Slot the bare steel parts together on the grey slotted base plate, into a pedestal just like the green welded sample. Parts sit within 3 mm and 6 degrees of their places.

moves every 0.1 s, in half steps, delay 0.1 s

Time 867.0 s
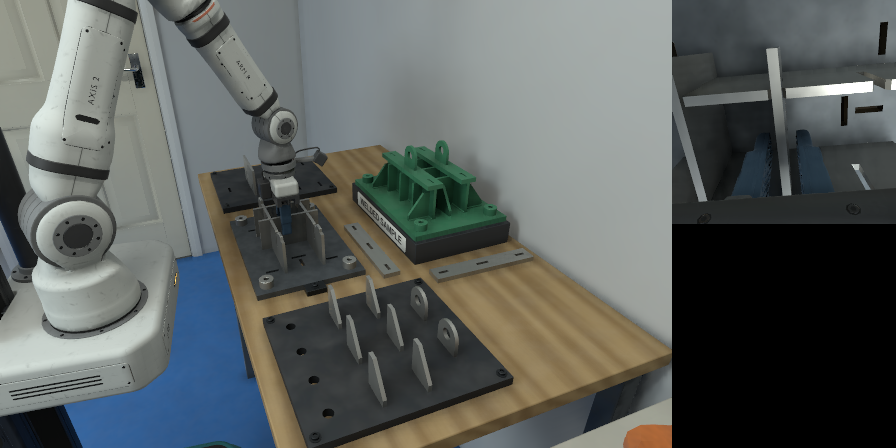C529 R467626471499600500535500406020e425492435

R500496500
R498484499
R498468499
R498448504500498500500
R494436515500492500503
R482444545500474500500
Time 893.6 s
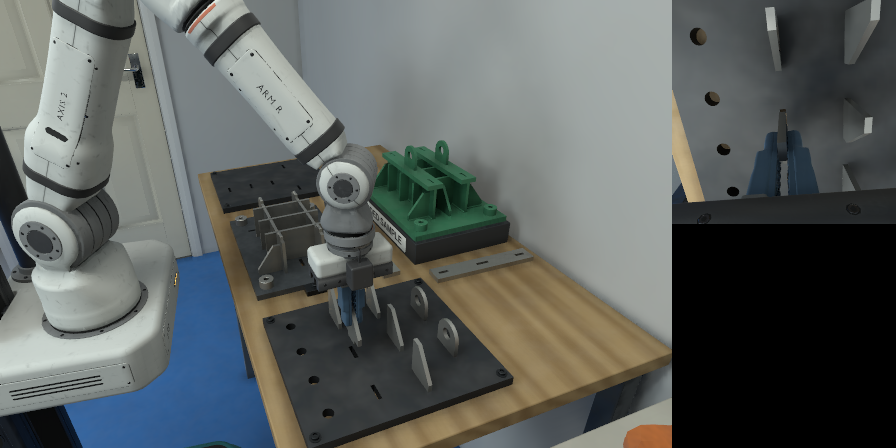C529 R501615389500600499594500534005e433491401

R474440563
R470458581502500501500
R467478591
R464496596
R462508600
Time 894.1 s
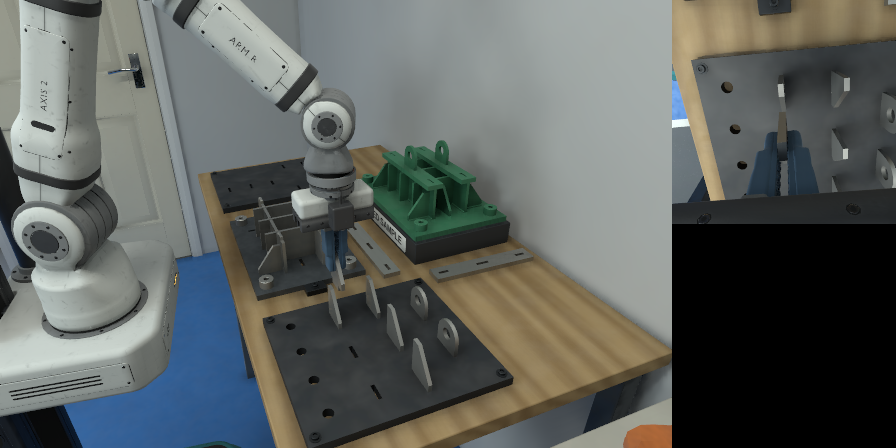C529 R493604407500600499594501534005e421486408

R462514600
R462520600
R464524596
R466530593
R470536586
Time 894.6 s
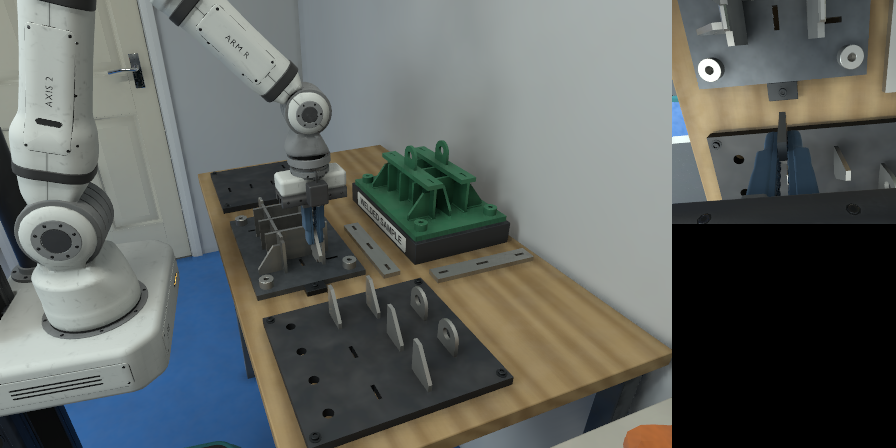C529 R484609432500600499594501534005e419486415

R471540579
R473548570
R478552556
R487548538
R494536521
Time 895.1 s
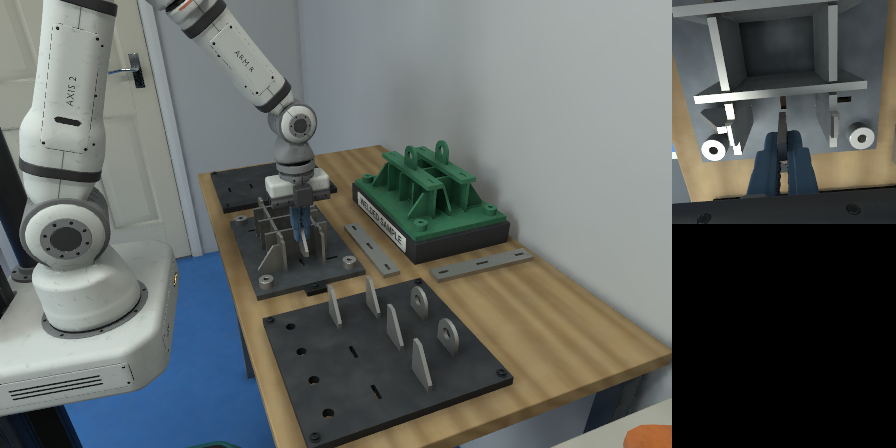C529 R477621450500600499594501534005e426489424

R495520509
hold
hold
hold
R499500502
R497502505
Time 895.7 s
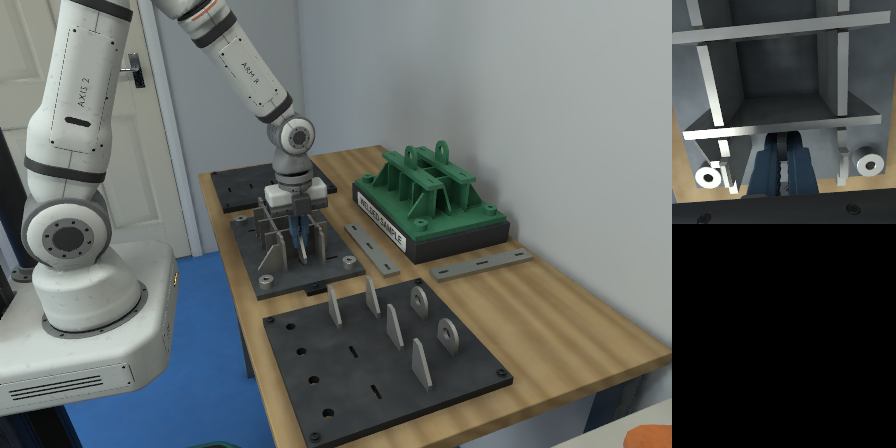C529 R477624452500600500594501534005e428490426

R497504505
R498504504
R499506502
R500508500
R500510500
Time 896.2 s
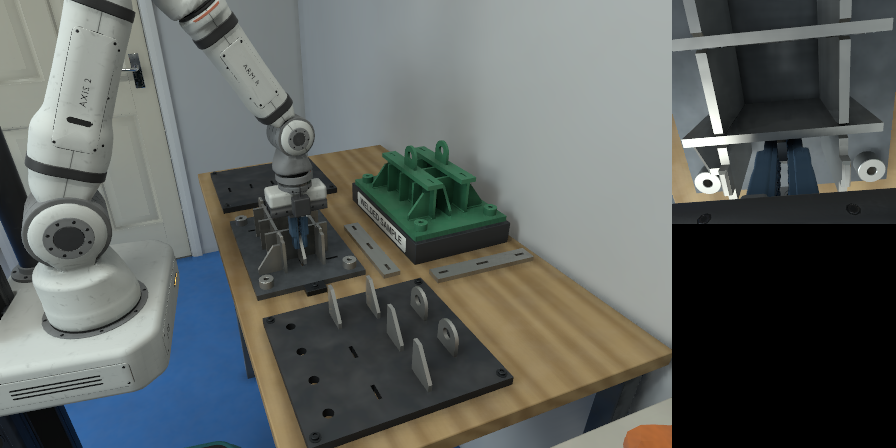C529 R476625453500600500594501534005e429491427

R500510500
R500510500
R500510500
R498508499
R498504499
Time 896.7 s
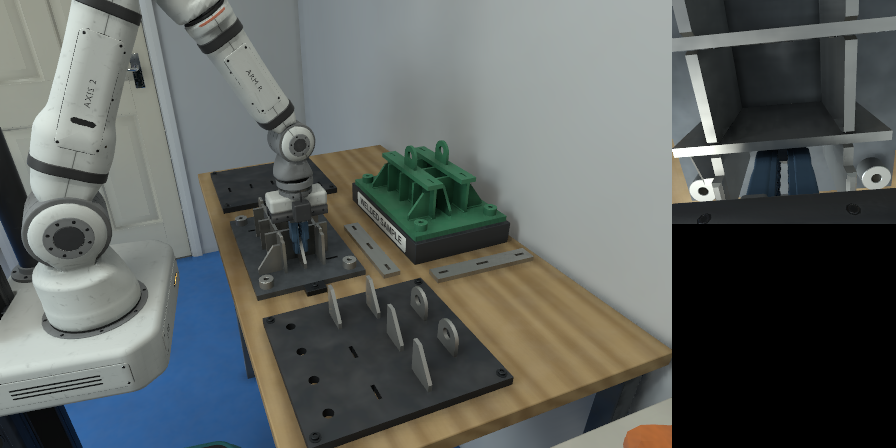C529 R476628453500600499594501534006e431492428

hold
hold
R500500500500500500500
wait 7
R500500500500500500510
hold
hold
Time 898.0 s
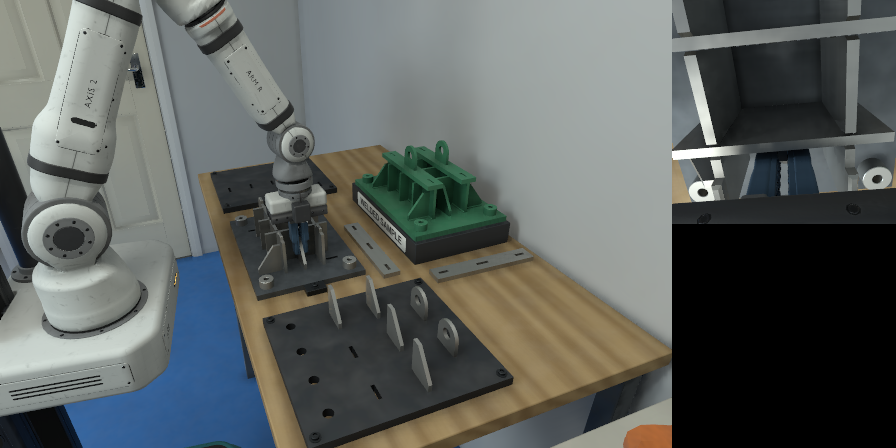C529 R476628453500600499594500534011e431492428

hold
R500496500
R500484500502500501500
R499466497
R501446494
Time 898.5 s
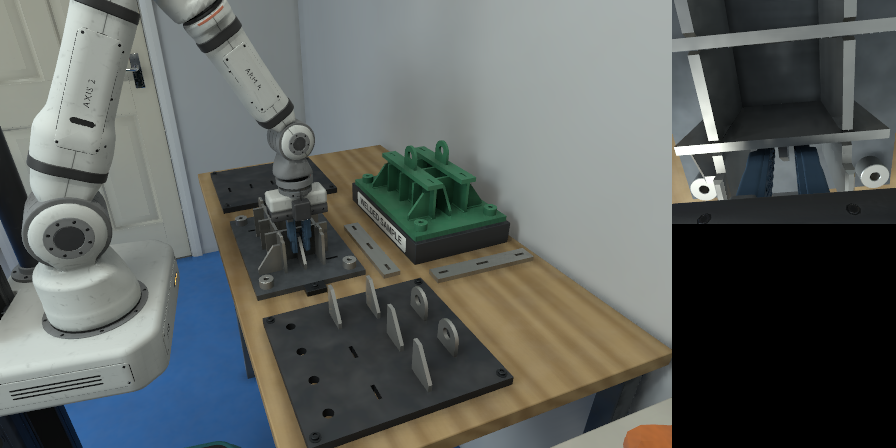C529 R476625452500600500594500534015e428491426

R506436485500500500504
R517444455
R528460422
R538476400
R541488393
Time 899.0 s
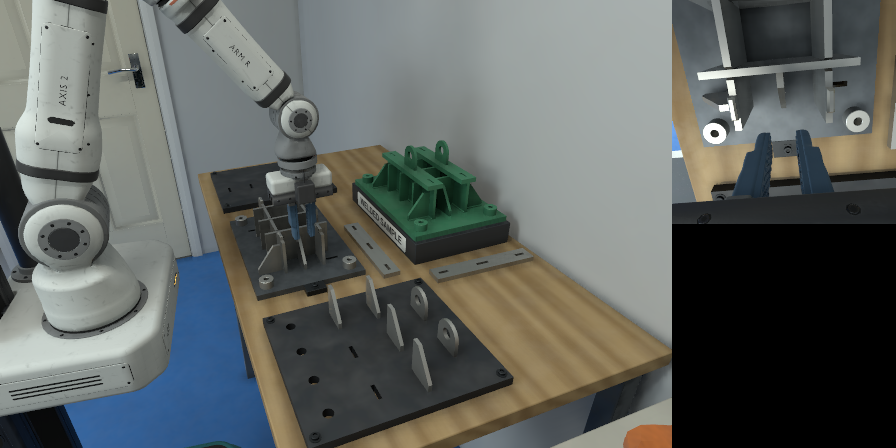C529 R481613439500600501594500534019e421487417

R542496391
R540500390
R538504396
R534510407
R526518432
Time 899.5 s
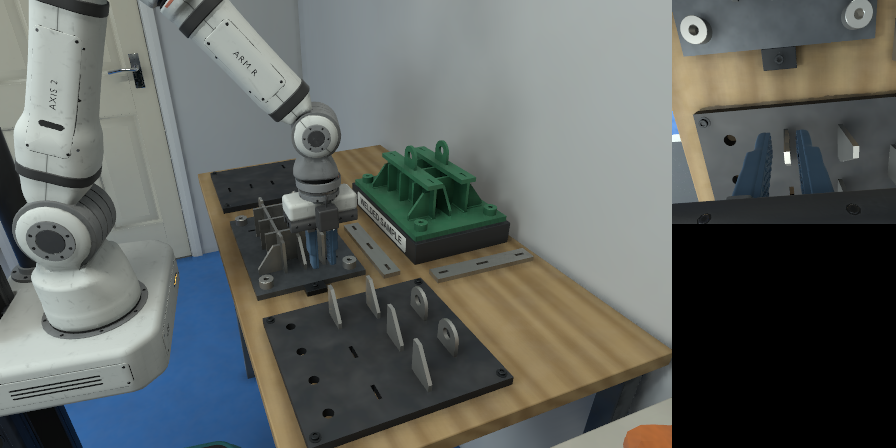C529 R492613411499600501594500534019e426488409

R516520459
R507514481
hold
hold
hold
R500512500
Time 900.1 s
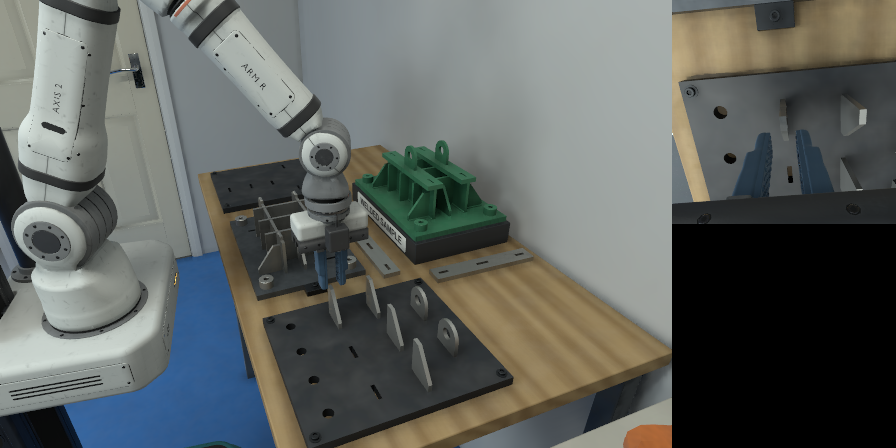C529 R493616407500600500594500534019e429489407

R500526500
R499540502
R502546501
R500542500
R500534500
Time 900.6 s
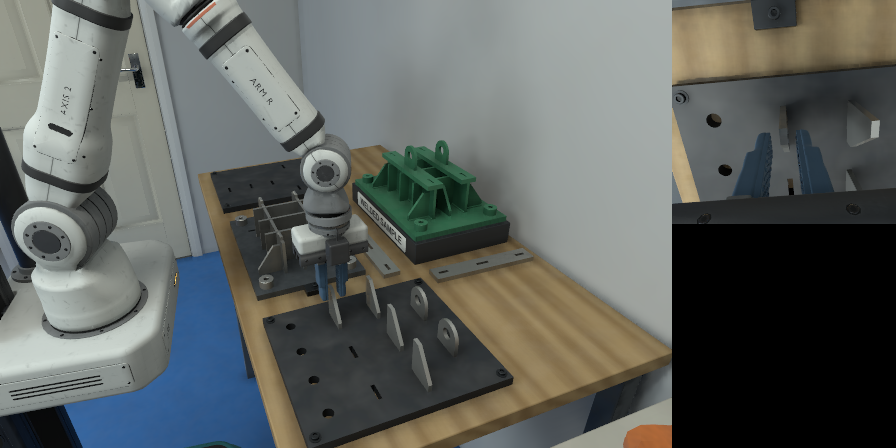C529 R493624407499600500594501534019e437492407

R498518499
hold
hold
R500498500500500500480
hold
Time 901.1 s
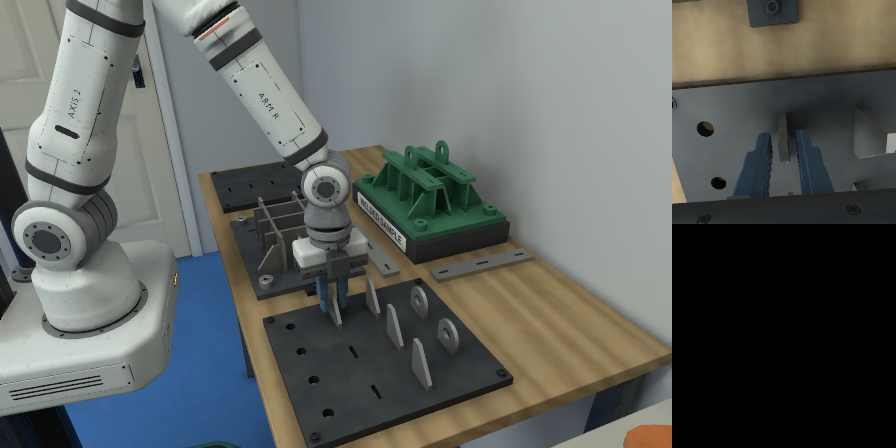C529 R493627407500600500594500534019e439493407

hold
hold
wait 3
R500498500
R500494500
R500488500
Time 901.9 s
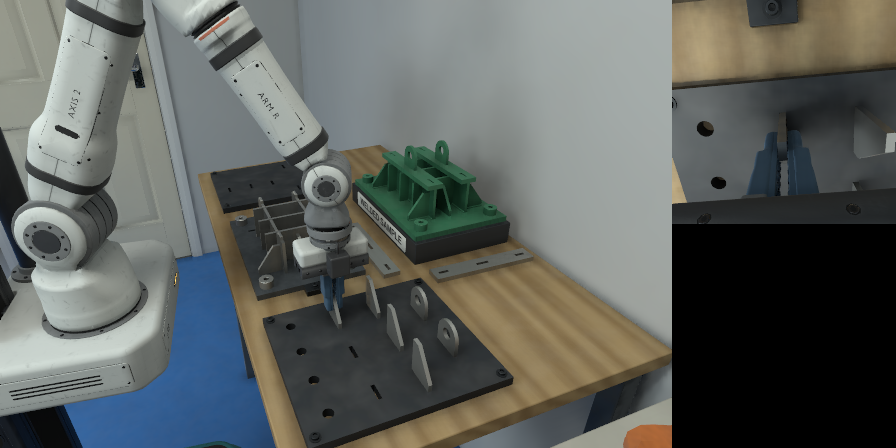C529 R493627407499600500594500534005e438493407

R500486500
R500482500
R500482500
R500486500
hold
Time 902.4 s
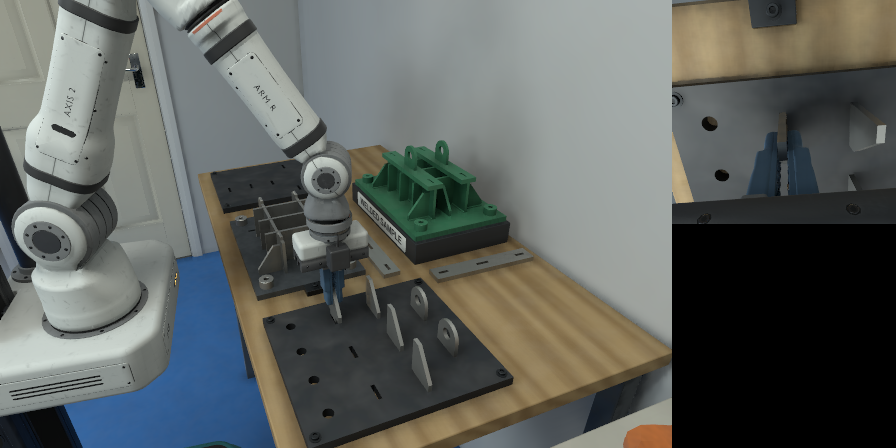C529 R493623407500600500594500534005e435492407

hold
hold
R499484502
R495468504500502500500
R486446518500510500500
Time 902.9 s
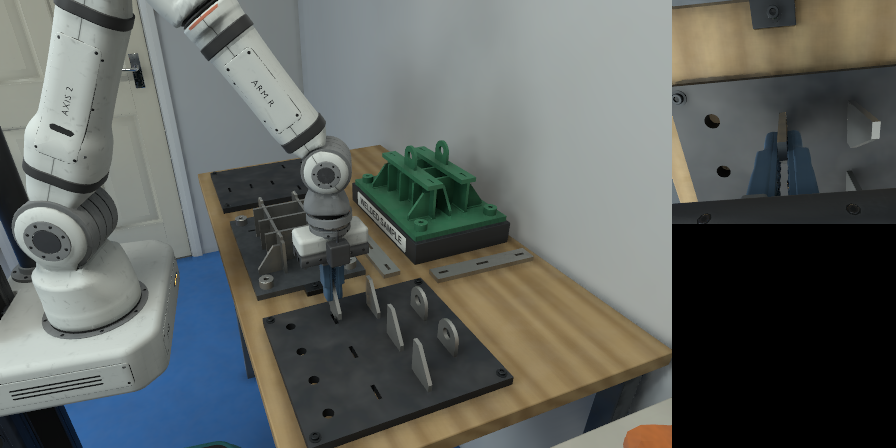C529 R493619408500600500594500533005e433491407

R478432534500518500500
R466432552500528500500
R457444566500538500500
R451460578500544500500
R446470584502548501500
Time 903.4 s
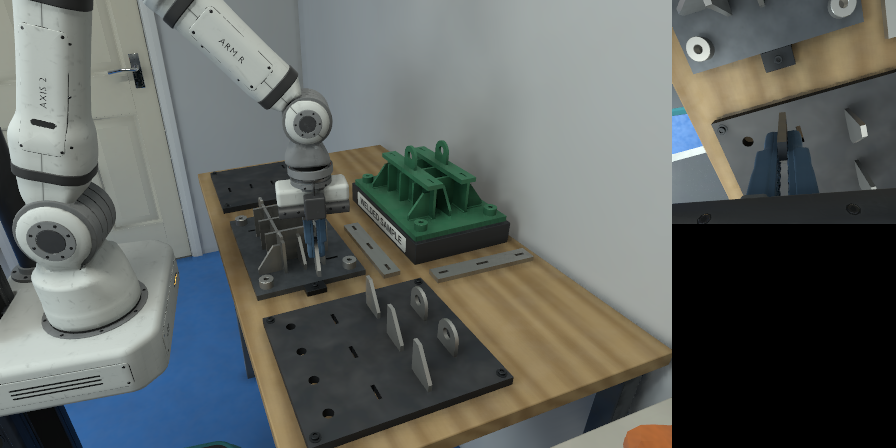C529 R483605423500600499600500504005e415485411

R442478587502550501500
R440484591502552501500
R441490593502552501500
R440494595502554501500
R438496594502554501500
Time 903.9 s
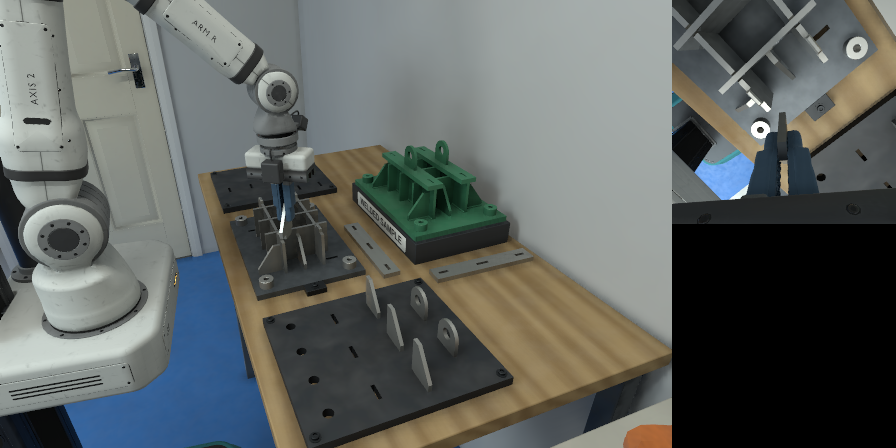C529 R470602444500600499593499463005e405483413

R437498596502554501500
R437498596504554502500
R437498596504554502500
R438496594501554503500
R438498594501554503500
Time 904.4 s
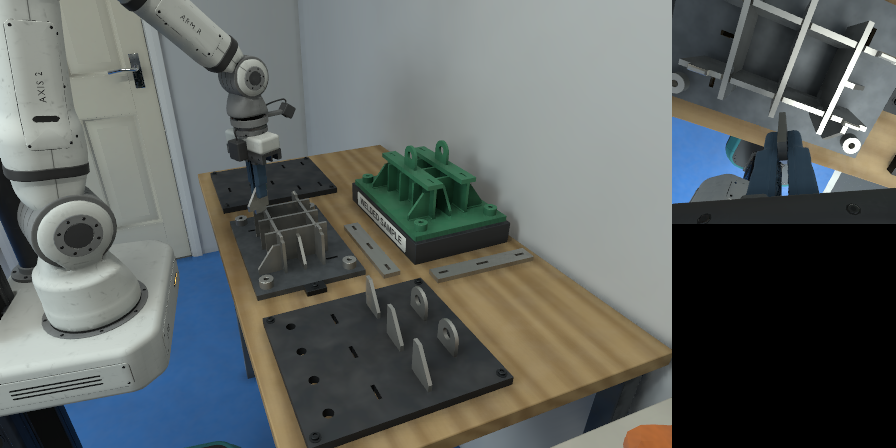C529 R452601470500600499561499421005e403484417

R447508585502548501500
R458522573502540501500
R475546557502530501500
R488572541502522501500
R500584527502512501500
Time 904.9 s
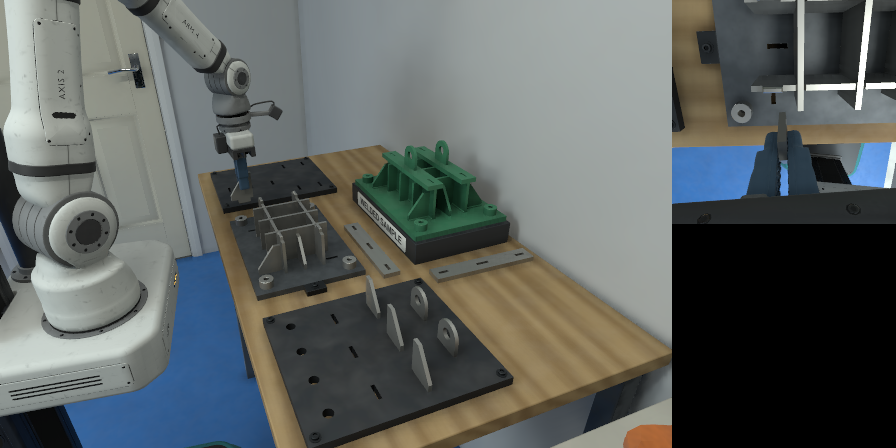C529 R445612486500600499536499407005e408486429

R506580514502506501500
R507564508
R507544504500502500500
R504522502
hold
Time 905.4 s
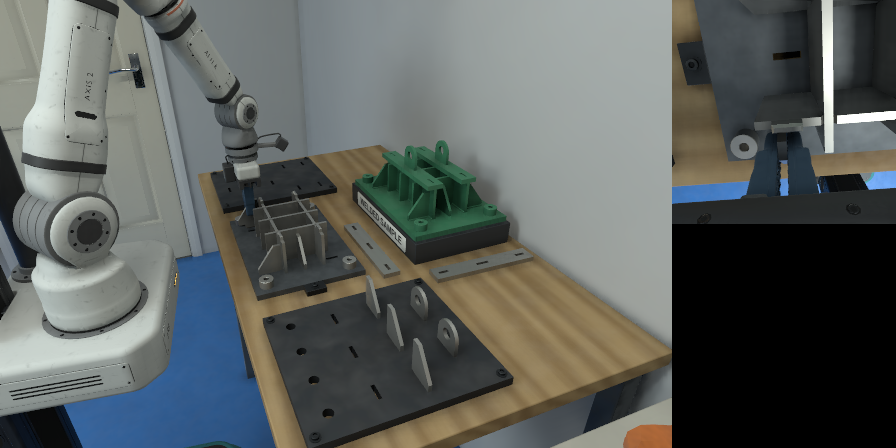C529 R446624487500600499534500406005e415491440

hold
hold
R502500501
R506500501
R508502502
R504504500
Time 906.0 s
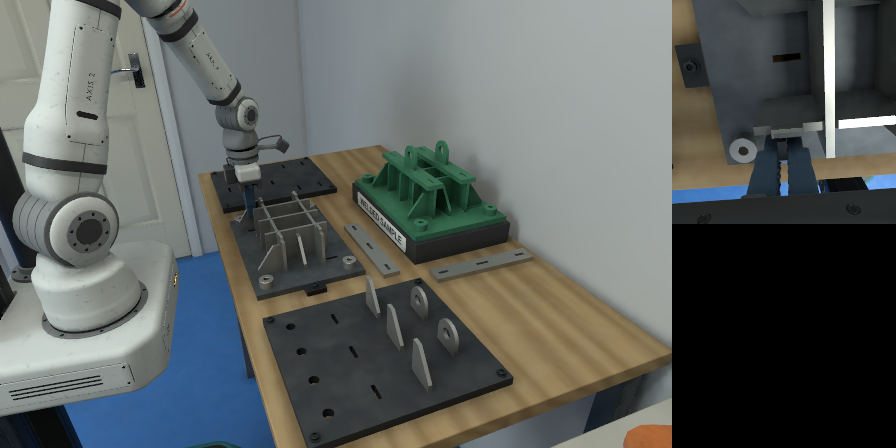C529 R447624487500600500534500406005e416491441

R500506500
R498508499
R500510500
R500510500
R500510500
